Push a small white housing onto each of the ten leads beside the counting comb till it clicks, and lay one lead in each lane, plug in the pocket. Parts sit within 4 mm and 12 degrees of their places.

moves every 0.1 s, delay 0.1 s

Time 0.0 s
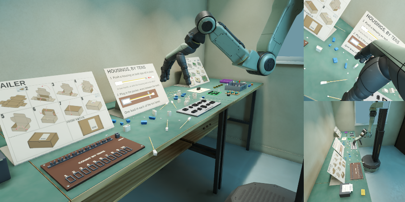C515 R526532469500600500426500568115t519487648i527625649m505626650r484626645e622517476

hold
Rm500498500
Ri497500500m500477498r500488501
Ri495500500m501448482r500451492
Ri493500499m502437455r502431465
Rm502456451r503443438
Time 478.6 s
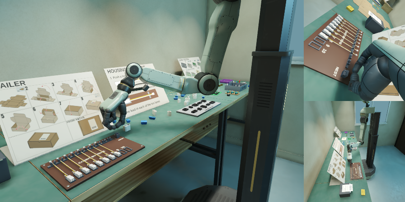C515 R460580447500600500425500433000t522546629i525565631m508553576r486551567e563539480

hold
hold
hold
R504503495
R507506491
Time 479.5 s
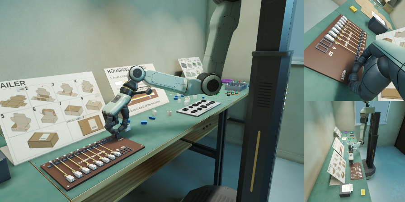C515 R463583442500600500426500433000t522546629i525565631m508553576r486551567e566539480

R499505501
R498502502
hold
hold
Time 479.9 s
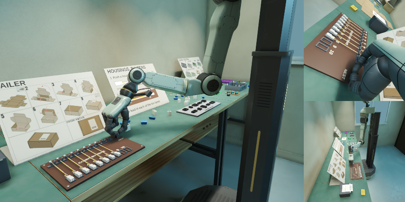C515 R463585443500600500426500433000t522546629i525565631m508553576r486551567e566539480

Rt501505498i501495498
Rt500502499i500498499
Rt500499500i500501500
hold
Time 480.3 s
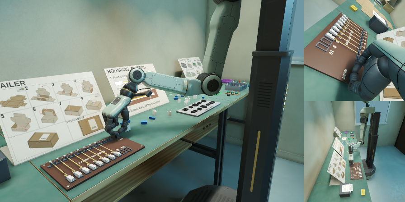C515 R463585443500600500426500433000t522546629i525565631m508553576r486551567e566539480

Rt500498500i500502500
R500501500
Rt500496500i500504500
Rt500494500i499505500
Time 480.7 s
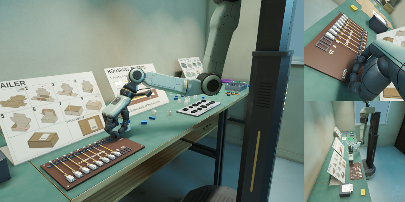C515 R463585443500600500425500433000t522544629i525567631m508553576r486551567e566539480

Ri499505500
Rt500496500
Rt500501500m500499504r500499504
Ri500499500m500500507r500499506
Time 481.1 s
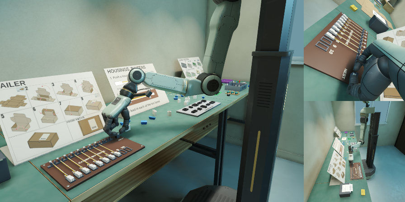C515 R463585443500600500425500433005t522539629i524572631m508553576r486551567e566540480

R500499500m500500507r500499506
R500496500t500501500m500500507r500499507
R500492500t500501500m500500503r500499506
R500482500m500500503r500499505
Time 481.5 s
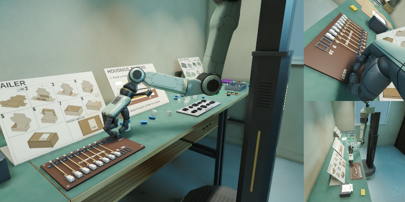C515 R463584443500600500425500433002t522541629i524572631m508553585r487549576e566539480

R500471500m500500503
R500458500
R500448500501500499500m500500502
R500441500
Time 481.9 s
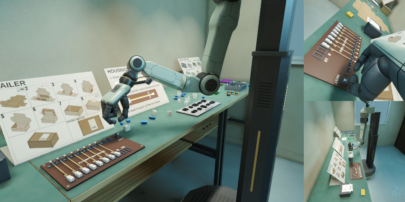C515 R463569443499600500425499433001t522541629i524572631m508552588r487549580e564539480

R502440503500501499500
R510448517500505499500
R519460532500509499500
R528478544500513499500
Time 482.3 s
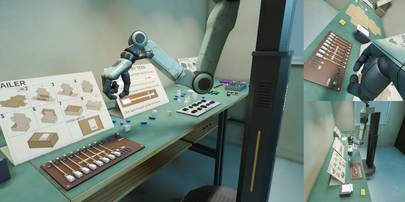C515 R466545448499600500422499438001t522541629i524572631m508552589r487549580e556537479

R532493551500515499500
R533500554500516499500
R532501555501516499500
R528501556501516499500
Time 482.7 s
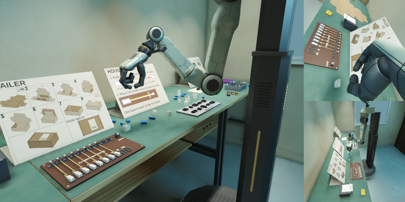C515 R480542470499600499410499457001t522541629i524572631m508552589r487549580e569540483

R524501557501516499500
R522501556501515499500
R520500555502514499500
R518500555502514499500
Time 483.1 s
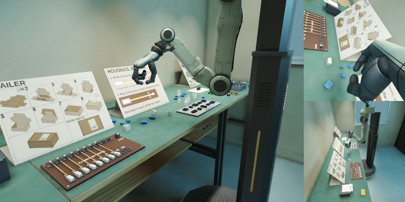C515 R492542494499600499402499479001t522541629i524572631m508552589r487549580e581541483

R518501555501514499500
R518501555501514499500
R519501556502514499500
R520501558502515499500
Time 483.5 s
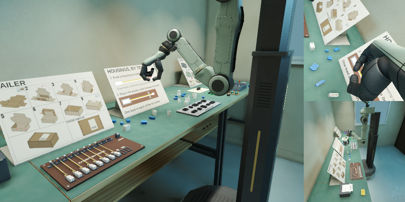C515 R501541518499600499400499500001t522541629i524572631m508552589r487549580e583541483

R520500559501516499500
R520500560501515500500
R520501561501515500500
R520500561501516499500
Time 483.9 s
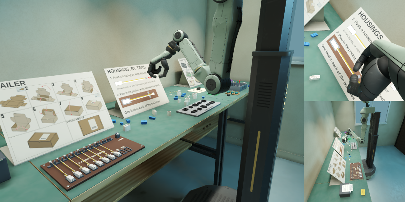C515 R510541543498600499403498523001t522541629i524572631m508552589r487549580e579541487

R520500560502516499500
R520500560502515499500
R520500561501515499500
R519500561501516499500
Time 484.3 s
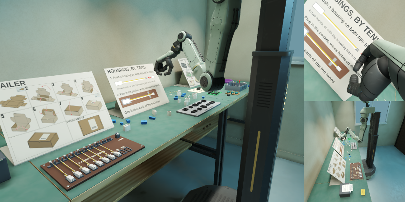C515 R520541570498600500410499545001t522541629i524572631m508552589r487549580e576540498

R519500561501516500500
R517500561502515500500
R514500562502515499500
R511500563501515499500
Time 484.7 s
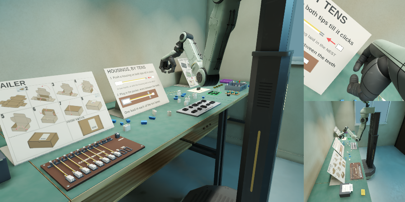C515 R528541593498600500421498562001t522541629i524572631m508552589r487549580e574536512

R509500563501514500500
R508501563502514500500
R508503562502514500500
R507515554502512500500
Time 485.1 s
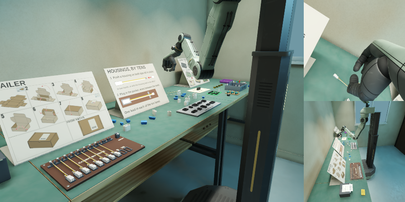C515 R534542623499600500438499579001t522541629i524572631m508552589r487549580e572529528

R505534541502509500500
R503551525502506500500
R501559510
R500560501
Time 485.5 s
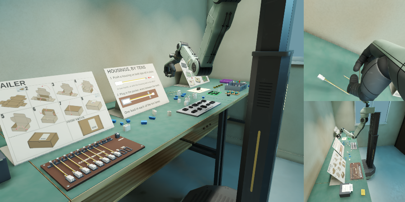C515 R536555638499600500447499585001t522541629i524572631m508552589r487549580e572526535

R500556499
R501546499
R501534500
R500522500
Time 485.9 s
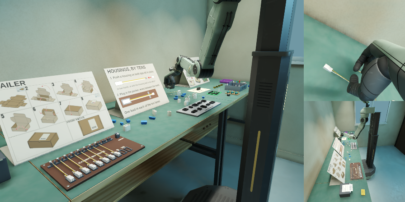C515 R536580639499600501448499585001t522541629i524571631m508552589r487549580e573528531

R500510499
hold
hold
hold
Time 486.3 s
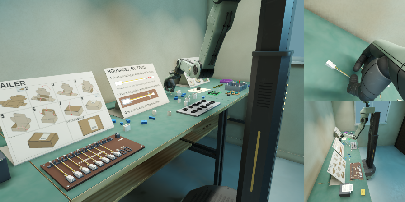C515 R536584639499600502448498585001t522541629i524571631m508552589r487549580e573529530

R497508500
R495516500500501500500
R496517500
R498513500
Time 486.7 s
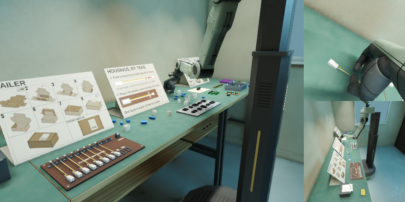C515 R535588639499600502448498586001t522541629i524571631m508552589r487549580e573528530

R500508499
hold
hold
hold
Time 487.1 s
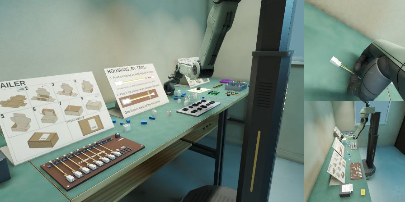C515 R535591639499600502449498586001t522541629i524571631m508552589r487549580e573528530

Rt500503500i500496500
Rt500505500i500495500
Ri500495500
Rt500504500i501495500
Rt500504500i500495500
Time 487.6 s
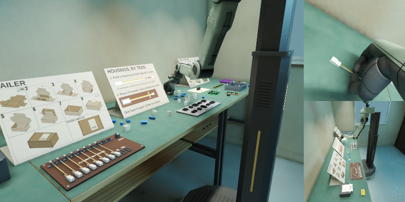C515 R535591639499600502449498586000t522545629i525567631m508552589r487549580e573528530

Rt500504500i500497500
Rt500501499i500498499
Rt501503497i501496497m500500498r500500497
Rt501502498m500500496r500500496
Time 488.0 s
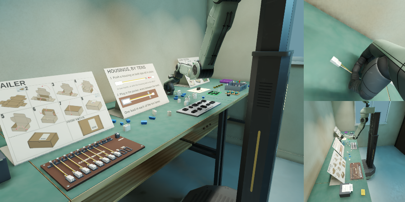C515 R535591639499600502449498586000t522549629i525563631m508552589r487549580e573528530

Rt501503498i501496498
Rm500500496r500500497
Rm500500496r500500497
R500493500m500500496r500500497
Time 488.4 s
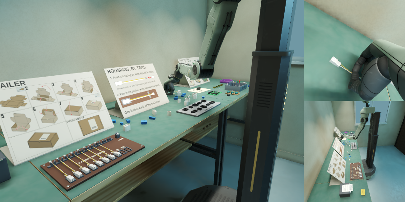C515 R535591639499600502449498586000t522548628i525563631m508553585r487549575e573528530

R500480500
R501466497500498500500r500501498
R504456490499494499500
R510455478499488499500t501505498i501495498m500501498r500501498
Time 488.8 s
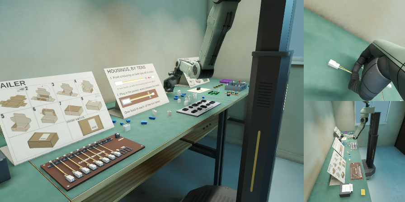C515 R535583638499600502448497585000t522548628i526562631m508553581r487549572e573529529

R516462463499480499500
R516473451498474499500t501506497i501495497m500500497r500501497
R510481444498472500500t500504498i500497498m500500498r500501498
R502489441498474500500m500500501r500500501
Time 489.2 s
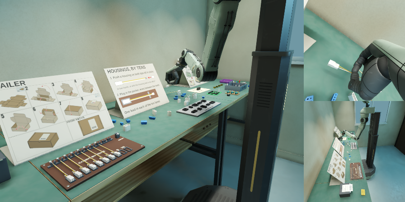C515 R540566623500600502426499568000t523548629i526562631m508553579r487550570e577532523

R493496439498476500500
R488500439498477500500
R487501439498477500500
R486502439498477500500m500500501r500500501
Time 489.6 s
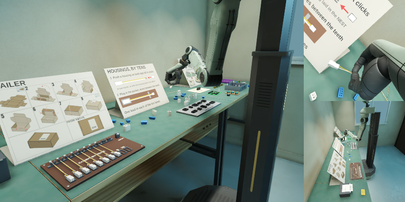C515 R537563597499600502407499536000t522548629i525562631m508553579r487550571e579537510

R486503439498478500500
R486504439498478500500
R485504439498477500500
R485504439499477500500
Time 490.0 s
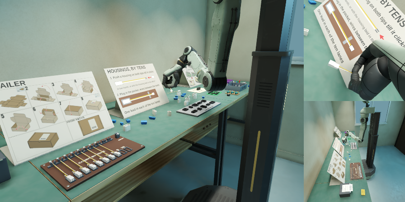C515 R530564570499600502400499503000t522548629i525562631m508553580r487550571e579540496

R486505440499478500500
R486505440499478500500
R486505439498477500500
R485504439498477501500
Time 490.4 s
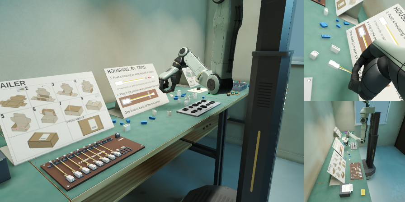C515 R523566544500600502405500470000t522548629i525562631m508553580r487550571e582541484

R486504439499477501500
R487504441499477500500
R487504444498477501500
R488504446498478501500
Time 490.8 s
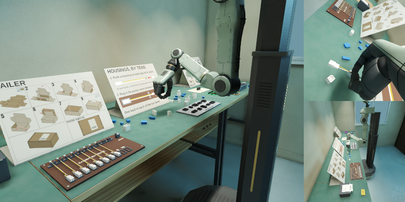C515 R516568517500600502421501439000t522548629i525562631m508553580r487550571e587541477

R489503448498479501500
R489503449498480500500
R489505450498480500500
R489507450498480501500
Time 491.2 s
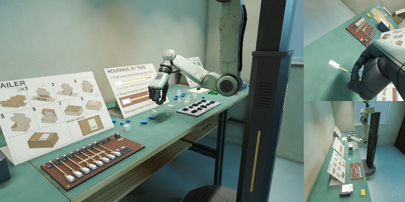C515 R510569494500600501445501417000t522548629i525562631m508553580r487550571e590540478

R489510450498480501500
R489516449498480500500
R489519450498481500500
R490520453498483501500
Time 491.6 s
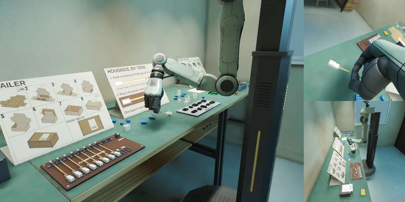C515 R505573475500600501469501405000t522548629i525562631m508553580r487550571e587541481

R492518459497485500500
R494514470497489500500
R496509480498493501500
R498504490499496501500
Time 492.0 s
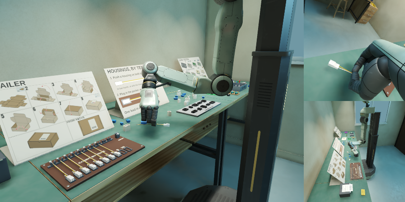C515 R500582455501600499495500400000t522548629i525562631m508553580r487550571e581541483

hold
hold
R501511501
R501520500
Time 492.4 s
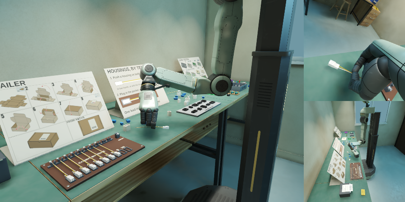C515 R500583452500600499499499400000t522548629i525562631m508553580r487550571e579541483

R501520500
R500516500499500500500
R500509500
hold
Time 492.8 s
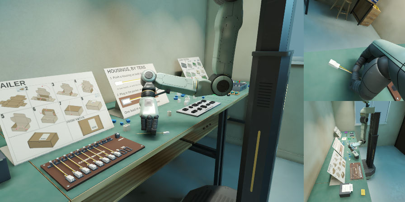C515 R500591452500600498499498400000t522548629i525562631m508553580r487550571e581541483

R500500500
hold
hold
Rt501503499m500500501
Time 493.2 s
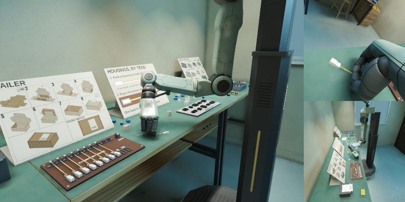C515 R500592452500600498498498400000t522548629i525562631m508553580r487550571e581541483

Rt500501500i500499500m500500501
Rt500499500i500501500m500500499
Rm500500499
Rt500498500i500502500
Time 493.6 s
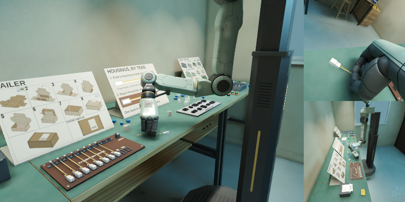C515 R500591452500600498498498400000t522548629i525563631m508553580r487550571e581541483

hold
Rt500497500i499503500
Rt500494500i499509500m500500503r500499502
Rt500493500i498510500r500499505
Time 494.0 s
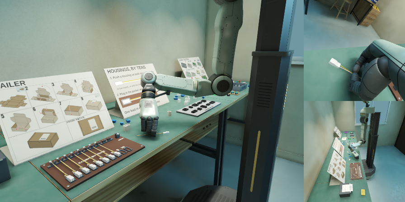C515 R500592452500600498498498400000t522545629i525566631m508553580r487550572e581541483

Ri499506500r500499506
Rm499499506r500499505
hold
Rm500500503r500500502
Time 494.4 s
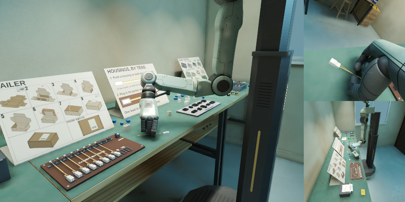C515 R500592452500600498498498400004t522539629i524574631m508552586r487549578e581541483

Rm500500502r500500501
Rm500500502
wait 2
R500497500
R500493500
R499484500
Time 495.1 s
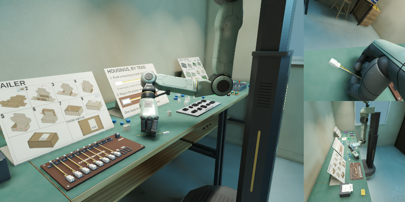C515 R500591452500600498498498400005t522539629i524574631m508552589r487549579e581541483

R495478500500501500500
R478483500501503500500
R459492500500504500500
R452498500500504500500
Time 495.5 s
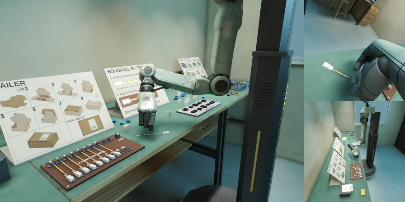C515 R496584453500600498496498400005t522539629i524574631m508552589r487549579e576541483

R456501501500504500500
R469503500500504500500
R482505500
R492504500500501501500
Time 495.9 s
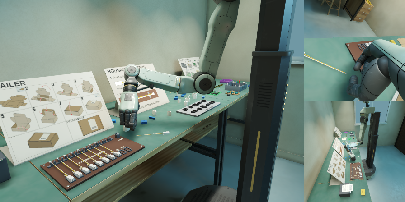C515 R477584453501600498490498400005t522539629i524574631m508552589r487549579e560538483

hold
hold
hold
Rt500503500i500496500
Rt500501499i500498499
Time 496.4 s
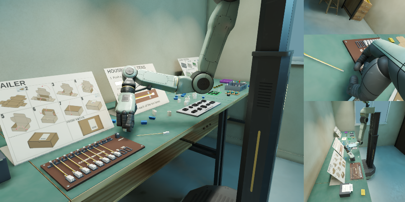C515 R475585453500600498489498401005t522539629i524574631m508552589r487549579e559538483

Rt501505498i501495498m500500498r500500498
Rt500502500i500498500m500501500r500500501
Rt500501500i500498500r500500501
Rt501505498i501494498m500500498r500500498
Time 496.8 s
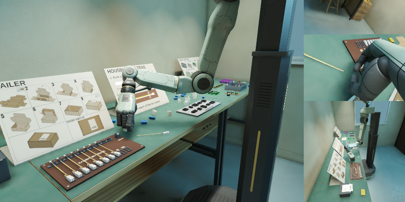C515 R475585453500600498489498401000t522543628i524569630m508552588r487548579e559538483

Rt500501500i500500501m500500501r499500500
Rt500500501i500502501r500500501
R503501500
R508504498500498500500
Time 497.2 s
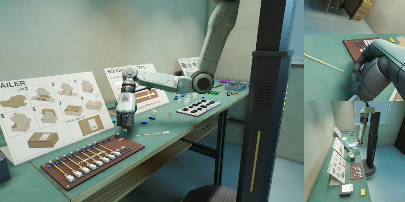C515 R475585453500600498489498401000t522544628i525569631m508553589r486548580e559538483

R512506497500497500500
R514506497500497500500
R513506497500498500500
R512508498500498500500
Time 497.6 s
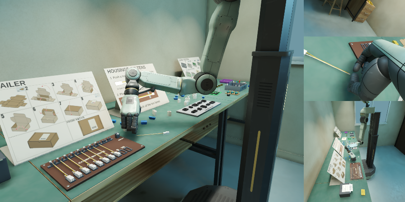C515 R481587452500600498493498400000t522544628i525570631m508553590r487549580e562539483

R509511498500498500500
R505512499
R502510500
hold
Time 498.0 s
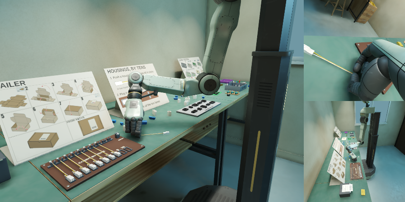C515 R484592451500600498495498400000t522544628i525569630m508553590r487549580e566539483

Rt500499501
Ri499501501
hold
Rt500503501i500498501
Rt500504500i500496501
hold
Rt500504500i500496501
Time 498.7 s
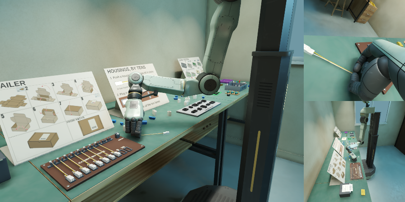C515 R484592451500600498495498400000t522546628i525567630m508553590r487549580e566539483

Ri500496501
Rt500501500i500499500r500500499
Rt501505497i501495497m500500497r500500497
Rt502509494i502491495m500499496r500500496
